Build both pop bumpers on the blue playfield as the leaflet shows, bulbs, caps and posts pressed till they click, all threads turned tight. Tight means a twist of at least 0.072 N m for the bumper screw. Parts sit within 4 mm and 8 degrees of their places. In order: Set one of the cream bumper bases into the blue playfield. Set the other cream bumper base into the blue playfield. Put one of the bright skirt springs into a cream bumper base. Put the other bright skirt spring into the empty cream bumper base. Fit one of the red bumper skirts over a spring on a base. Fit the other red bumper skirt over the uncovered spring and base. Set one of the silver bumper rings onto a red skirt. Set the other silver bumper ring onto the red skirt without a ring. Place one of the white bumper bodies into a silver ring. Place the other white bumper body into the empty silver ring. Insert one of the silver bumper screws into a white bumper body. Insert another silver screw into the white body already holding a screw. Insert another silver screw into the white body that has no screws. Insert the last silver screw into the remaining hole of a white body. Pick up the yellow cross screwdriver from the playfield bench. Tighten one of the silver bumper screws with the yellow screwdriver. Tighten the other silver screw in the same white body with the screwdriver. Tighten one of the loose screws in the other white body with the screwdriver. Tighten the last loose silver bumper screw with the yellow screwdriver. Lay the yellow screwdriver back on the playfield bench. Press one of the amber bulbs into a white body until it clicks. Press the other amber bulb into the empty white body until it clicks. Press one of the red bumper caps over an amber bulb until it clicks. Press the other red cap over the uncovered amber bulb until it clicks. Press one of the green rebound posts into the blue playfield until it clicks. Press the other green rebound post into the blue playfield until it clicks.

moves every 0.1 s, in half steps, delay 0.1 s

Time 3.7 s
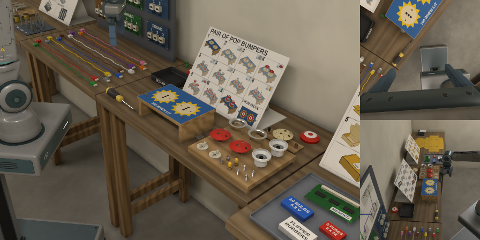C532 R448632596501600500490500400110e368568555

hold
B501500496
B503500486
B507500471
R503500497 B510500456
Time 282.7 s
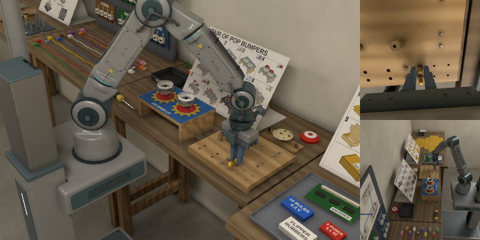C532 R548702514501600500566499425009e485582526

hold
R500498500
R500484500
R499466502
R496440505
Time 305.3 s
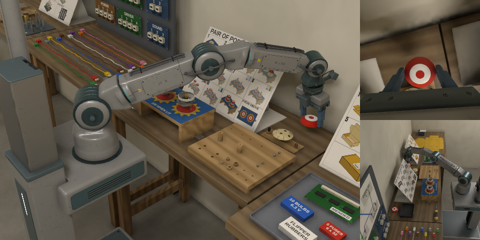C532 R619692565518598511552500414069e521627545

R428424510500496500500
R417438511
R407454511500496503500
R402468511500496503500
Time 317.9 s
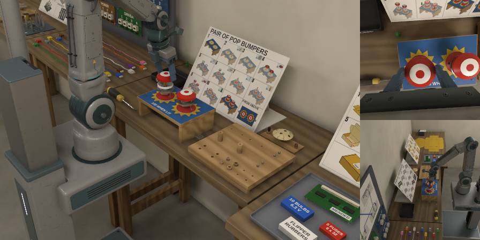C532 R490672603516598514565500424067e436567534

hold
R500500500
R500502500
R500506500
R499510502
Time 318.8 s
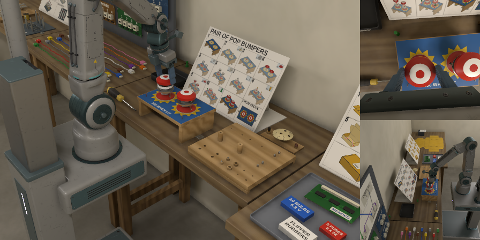C532 R489675603516598513565500424067e437567535

R500512500
R500510500
R500510500
R500512500
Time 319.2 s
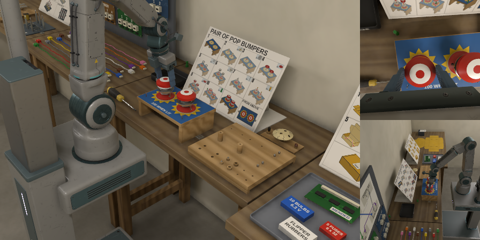C532 R489677603516598513565500424067e439567536

R500512500
R500516500
R500520500
R500524500
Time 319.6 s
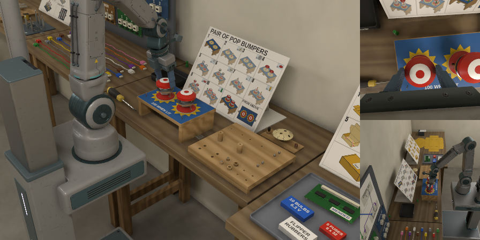C532 R489678603517598514565500424067e439567537

R502526501
R502500501
hold
hold
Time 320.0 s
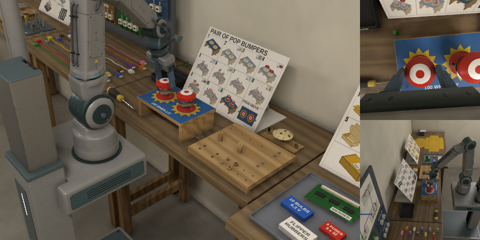C532 R489678603517598514565499424067e439567536

hold
hold
hold
R502502501502500501516
hold
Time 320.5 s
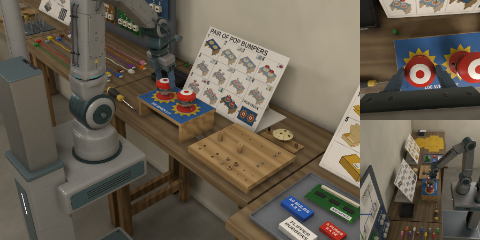C532 R489678603516598513565499424067e439567537

hold
hold
R498490499
R500472500
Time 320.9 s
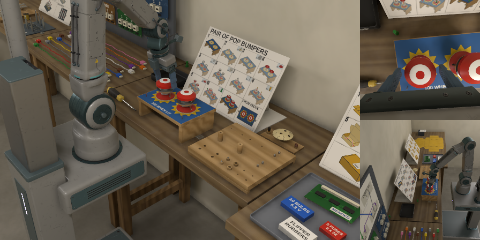C532 R489678603516598514565500424083e439567537

R500466506
R506472518499500502500
R511482540493500505500
R516494565491500508500
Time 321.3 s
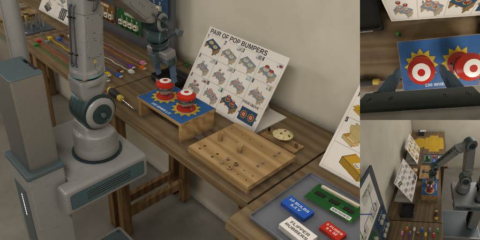C532 R489672604515598514565500424083e437567535

R521508583491500511460
R525520589490500512460
R523532585491498511460
R519546576492498509485
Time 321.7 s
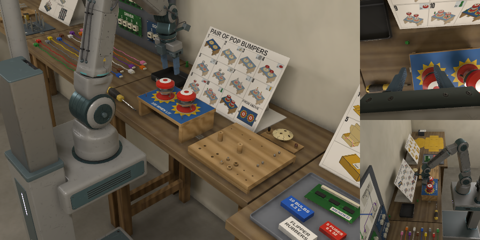C532 R494673621508600506565500424045e452571550

R514560561494500508500
R511568546495500506500
R507574532499500504500
R504578519500500503500
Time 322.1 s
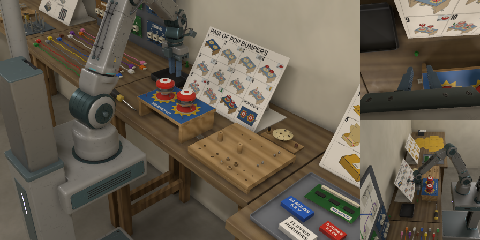C532 R497684634502600501566499425030e464580566

R504568511
R503552505
R502532501
hold
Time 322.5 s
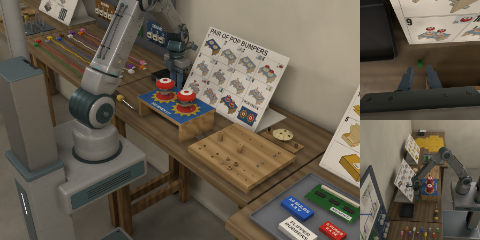C532 R498700638500600500566500425030e470586574

hold
hold
R498500499
R498504499
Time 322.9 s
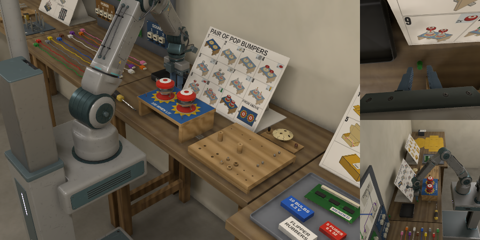C532 R498702638500600500566500425030e470587575

R498514499
R498528499
R498532499
R498528499
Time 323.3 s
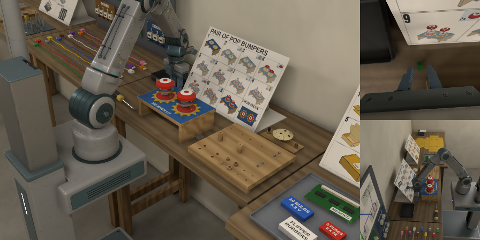C532 R497705638500600501566500425030e471588576

R500516500
hold
hold
R500500500500500500470
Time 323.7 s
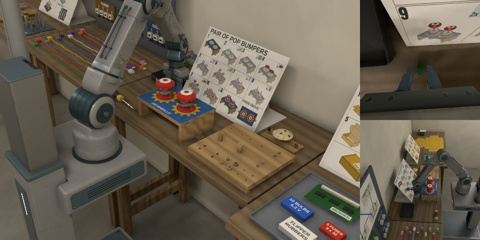C532 R497709638500600500566500425030e472590578

hold
hold
hold
R500496500
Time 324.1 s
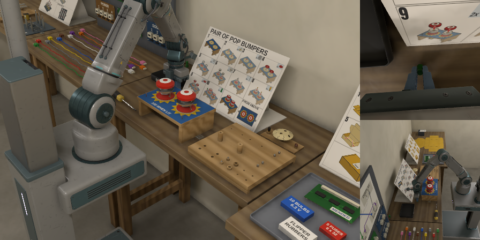C532 R497709638500600500566500425011e472590578

R500482500
R500462500
R501434496
R501410490
